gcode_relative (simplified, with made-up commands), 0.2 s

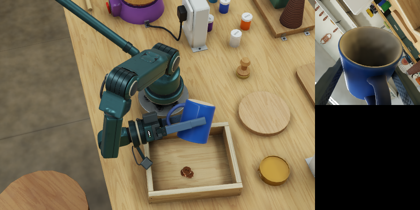R 96 149 160, -66 74 10, -57 -41 -71, 78. Camera 692 371 1114, -50 -28 -82, -48 87 -1

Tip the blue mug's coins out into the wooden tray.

G91 G1 X7.9 Y6.8 Z12.1 A-3.1 B7.5 C-4.2 S67.5
